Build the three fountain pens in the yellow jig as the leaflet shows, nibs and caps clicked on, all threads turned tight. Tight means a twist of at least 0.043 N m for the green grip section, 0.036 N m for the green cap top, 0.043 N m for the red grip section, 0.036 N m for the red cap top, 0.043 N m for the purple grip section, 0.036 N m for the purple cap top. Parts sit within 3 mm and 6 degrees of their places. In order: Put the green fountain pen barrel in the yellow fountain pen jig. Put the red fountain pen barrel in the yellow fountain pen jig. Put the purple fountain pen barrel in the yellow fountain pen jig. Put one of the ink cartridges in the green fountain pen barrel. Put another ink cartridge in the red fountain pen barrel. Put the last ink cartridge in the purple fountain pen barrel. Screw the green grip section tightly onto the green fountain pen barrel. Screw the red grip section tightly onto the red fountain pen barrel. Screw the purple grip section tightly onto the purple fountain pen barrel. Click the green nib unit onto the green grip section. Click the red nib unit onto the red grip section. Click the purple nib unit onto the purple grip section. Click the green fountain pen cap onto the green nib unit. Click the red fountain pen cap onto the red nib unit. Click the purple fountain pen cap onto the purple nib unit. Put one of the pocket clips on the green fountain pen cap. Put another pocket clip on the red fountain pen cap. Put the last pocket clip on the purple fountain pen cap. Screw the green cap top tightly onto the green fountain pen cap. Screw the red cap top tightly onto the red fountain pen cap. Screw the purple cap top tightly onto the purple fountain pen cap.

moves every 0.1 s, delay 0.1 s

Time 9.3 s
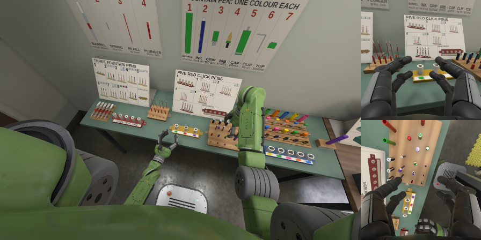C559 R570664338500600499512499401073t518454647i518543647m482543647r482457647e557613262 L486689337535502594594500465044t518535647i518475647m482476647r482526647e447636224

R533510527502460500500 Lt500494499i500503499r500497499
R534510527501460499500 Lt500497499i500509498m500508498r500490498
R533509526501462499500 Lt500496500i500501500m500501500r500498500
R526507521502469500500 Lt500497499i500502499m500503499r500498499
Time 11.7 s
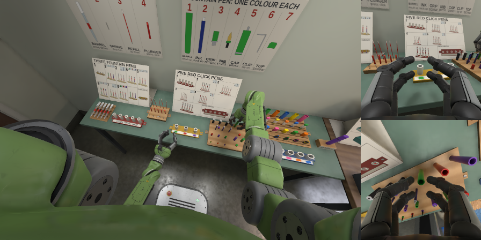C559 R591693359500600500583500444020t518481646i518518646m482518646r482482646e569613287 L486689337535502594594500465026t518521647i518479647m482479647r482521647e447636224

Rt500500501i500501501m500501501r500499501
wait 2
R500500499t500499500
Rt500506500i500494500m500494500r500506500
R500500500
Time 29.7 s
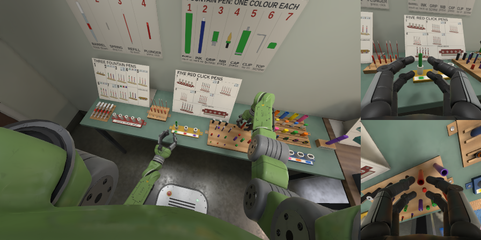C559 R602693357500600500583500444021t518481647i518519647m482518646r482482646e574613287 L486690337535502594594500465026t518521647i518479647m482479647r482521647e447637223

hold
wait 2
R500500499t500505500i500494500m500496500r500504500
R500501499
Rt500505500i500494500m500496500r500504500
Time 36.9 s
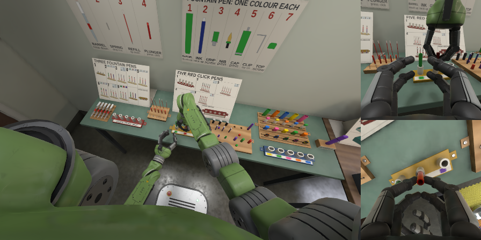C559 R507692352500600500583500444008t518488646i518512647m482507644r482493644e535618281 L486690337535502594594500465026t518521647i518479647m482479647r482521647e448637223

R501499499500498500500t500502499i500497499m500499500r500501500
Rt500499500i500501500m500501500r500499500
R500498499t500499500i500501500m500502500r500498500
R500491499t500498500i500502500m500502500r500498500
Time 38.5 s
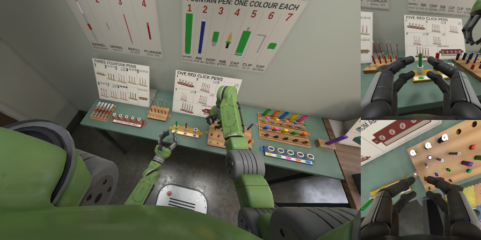C559 R555680353499600500584500445021t518481647i518519647m482518646r482481647e553615276 L486690337535502594594500465026t518521647i518479647m482479647r482521647e447638223

R559503500
R558502500
R558502500
R558503499
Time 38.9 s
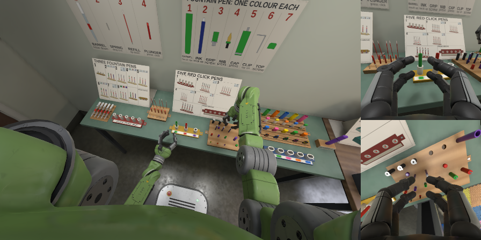C559 R583681354499600500584500445021t518481647i518519647m482519646r482481647e565614280 L486690337535502594594500465026t518521647i518479647m482479647r482521647e447638223

R557503499
R556505499
R552508500501501499500
R538514500
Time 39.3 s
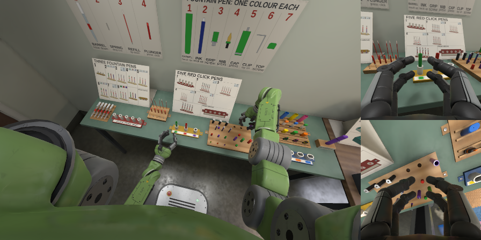C559 R607684354499600500583500445021t518481647i518519647m482519646r482481647e576611285 L486690337535502594594500465026t518521647i518479647m482479647r482521647e447638223

R523520500
R510521499
R501518499
R498511499
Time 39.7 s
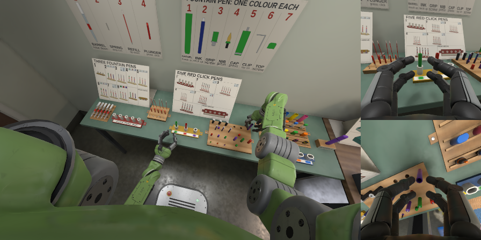C559 R614692354500600500583500444021t518481647i518519647m482519646r482481647e580611287 L486690337535502594594500465026t518521647i518479647m482479647r482521647e447638223

hold
hold
R499499500500500500500
hold
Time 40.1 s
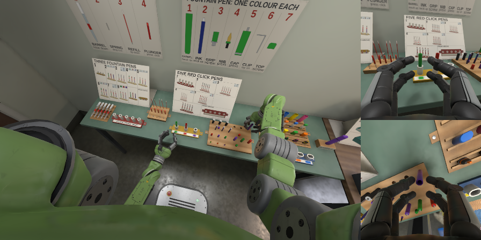C559 R613694355500600500583500444021t518481647i518519647m482519646r482481647e580612287 L486690337535502594594500465026t518521647i518479647m482479647r482521647e447638223

hold
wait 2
R499499499
R498499499
hold
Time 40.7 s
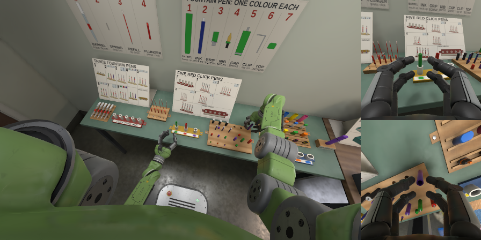C559 R613694355500600500583500444021t518481647i518519647m482519646r482481647e580612288 L486690337535502594594500465026t518521647i518479647m482479647r482521647e447638223

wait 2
Rt500505500i500494500m500496500r500505500
R499500499
Rt500505500i500494500m500496500r500505500
Rt500504500i500496500m500495500r500505500
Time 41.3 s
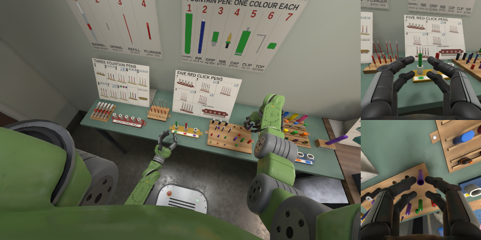C559 R613694355500600500583500444012t518486647i518514647m482516646r482485647e580612288 L486690337535502594594500465026t518521647i518479647m482479647r482521647e447638223

Rt500501500i500499499
R499499499t500503499i500494498m500497499r500504499
R499498499t500506497i500489495m500494497r500507496
R499496499
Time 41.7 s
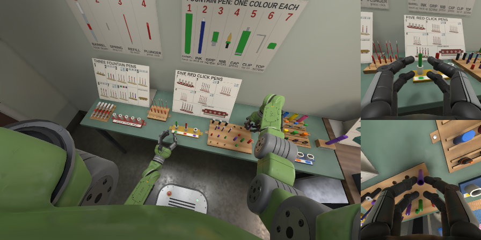C559 R613694355500600500583500444010t518487647i518513647m482511646r482490646e580612288 L486690337535502594594500465026t518521647i518479647m482479647r482521647e447638223

R499495499t500507497i500489496m500494498r500506498
R499494499i500490497
R499494499t500505498i500493498m500500501r500500501
R500494499t500504499i500494499m500501501r500498501
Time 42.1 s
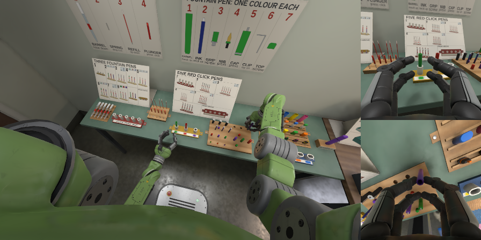C559 R613692355500600500583500444008t518487646i518512647m482507644r482494644e579612287 L486690337535502594594500465026t518521647i518479647m482479647r482521647e447638223

Ri500494498m500501500
Rr500499500
hold
hold
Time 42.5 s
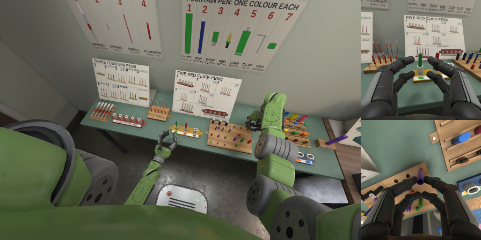C559 R613691355500600500583500444009t518487647i518512647m482508645r482492645e579611287 L486690337535502594594500465026t518521647i518479647m482479647r482521647e447638223

R499504499
R499509499t500504499i500495498
R499507500t500501500i500498500
Rt500499500i500501500
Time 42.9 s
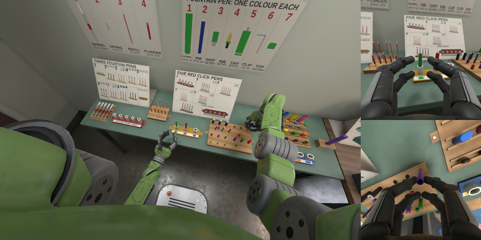C559 R613693355500600500583500444009t518487647i518512647m482509645r482492645e580612288 L486690337535502594594500465026t518521647i518479647m482479647r482521647e447638223

Rt500499500i500501500m500502500r500498500
Rt500498499i500502499m500503500r500497500
Rt500497499i500503499m500503500r500496500
Rt500495500i500507500m500506501r500493501
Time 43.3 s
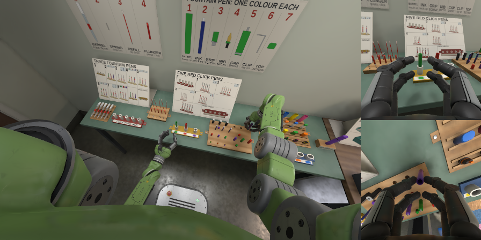C559 R613694355500600500583500444012t518485647i518514647m482510645r482491645e580612288 L486690337535502594594500465026t518521647i518479647m482479647r482521647e447638223

Rt500497500i500505500m500506501r500493501
Rm500506501r500494501
Rm500504501r500496501
hold
